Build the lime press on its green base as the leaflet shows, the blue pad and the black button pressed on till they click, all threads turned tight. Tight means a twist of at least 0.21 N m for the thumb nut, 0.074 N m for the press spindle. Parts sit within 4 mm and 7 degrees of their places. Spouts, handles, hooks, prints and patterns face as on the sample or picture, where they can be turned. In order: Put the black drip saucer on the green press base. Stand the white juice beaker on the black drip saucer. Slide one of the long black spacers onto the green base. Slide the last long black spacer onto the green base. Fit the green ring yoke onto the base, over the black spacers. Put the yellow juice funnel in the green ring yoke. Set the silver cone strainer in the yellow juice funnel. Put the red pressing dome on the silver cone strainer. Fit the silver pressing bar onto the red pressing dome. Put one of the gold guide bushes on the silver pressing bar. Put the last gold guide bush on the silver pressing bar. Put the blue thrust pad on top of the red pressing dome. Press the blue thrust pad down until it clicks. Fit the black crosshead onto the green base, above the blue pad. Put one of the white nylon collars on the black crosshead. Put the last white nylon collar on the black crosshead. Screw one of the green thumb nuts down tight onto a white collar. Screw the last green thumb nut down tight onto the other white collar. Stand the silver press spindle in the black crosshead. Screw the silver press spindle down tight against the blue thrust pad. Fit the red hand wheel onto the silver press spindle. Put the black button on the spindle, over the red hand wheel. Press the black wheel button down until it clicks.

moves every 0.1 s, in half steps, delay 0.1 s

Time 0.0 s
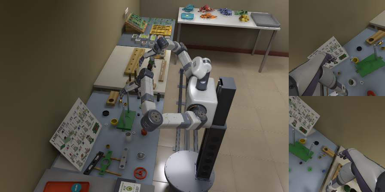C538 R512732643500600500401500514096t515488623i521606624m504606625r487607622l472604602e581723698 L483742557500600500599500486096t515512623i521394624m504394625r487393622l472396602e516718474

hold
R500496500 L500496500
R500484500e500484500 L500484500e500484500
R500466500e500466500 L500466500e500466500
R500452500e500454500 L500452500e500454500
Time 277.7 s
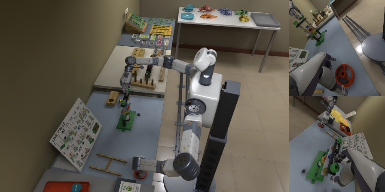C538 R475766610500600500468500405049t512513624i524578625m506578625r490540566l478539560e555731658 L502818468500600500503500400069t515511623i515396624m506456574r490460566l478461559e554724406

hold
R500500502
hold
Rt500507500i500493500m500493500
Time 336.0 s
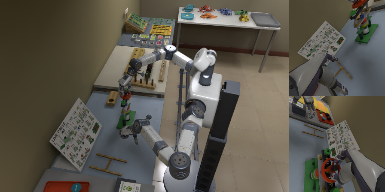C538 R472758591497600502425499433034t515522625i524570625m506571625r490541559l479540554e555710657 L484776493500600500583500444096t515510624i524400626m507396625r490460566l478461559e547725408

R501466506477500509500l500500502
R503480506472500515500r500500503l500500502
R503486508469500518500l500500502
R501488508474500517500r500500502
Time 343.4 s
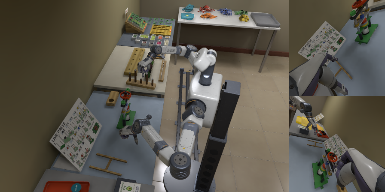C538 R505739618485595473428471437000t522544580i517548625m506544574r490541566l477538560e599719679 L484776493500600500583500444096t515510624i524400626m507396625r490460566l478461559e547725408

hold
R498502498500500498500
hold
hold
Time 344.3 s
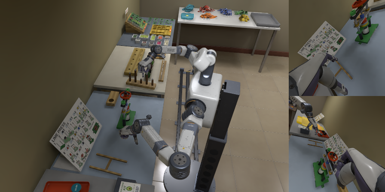C538 R505739618486595473427472437000t521544585i517552626m506543577r490540567l477538560e601719679 L484776493500600500583500444096t515510624i524400626m507396625r490460566l478461559e547725408

Rt497454515i504532496m499554529r498565540l492559539
Rt498472500i503516496m500537508r499549518l492560518
Rt499489498i502507498m500518500r500524501l498537498
Rr500511498l502513495
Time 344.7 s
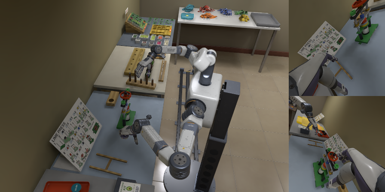C538 R505739618486595473427472437092t516493624i520603625m504597626r488596623l471588609e601719679 L484776493500600500583500444096t515510624i524400626m507396625r490460566l478461559e547725408

Rt500498499l502508496
Rt500499500
hold
hold
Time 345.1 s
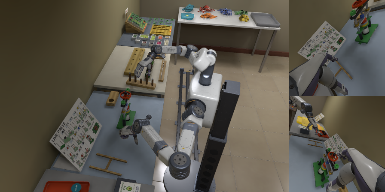C538 R505739618486595473427472437096t515488623i521605624m504606625r488606622l473602603e601719679 L484776493500600500583500444096t515510624i524400626m507396625r490460566l478461559e547725408

hold
hold
hold
hold
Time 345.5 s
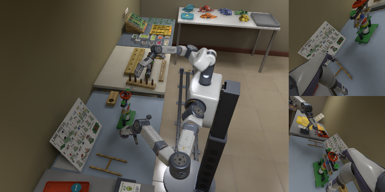C538 R505739618486595473427472437096t515488623i521605624m504606625r488607621l472603603e601719679 L484776493500600500583500444096t515510624i524400626m507396625r490460566l478461559e547725408

hold
hold
hold
hold
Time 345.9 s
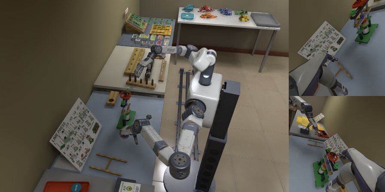C538 R505739618486595473427472437096t515488623i521605624m504606625r488607621l472603603e601719679 L484776493500600500583500444096t515510624i524400626m507396625r490460566l478461559e547725408

done
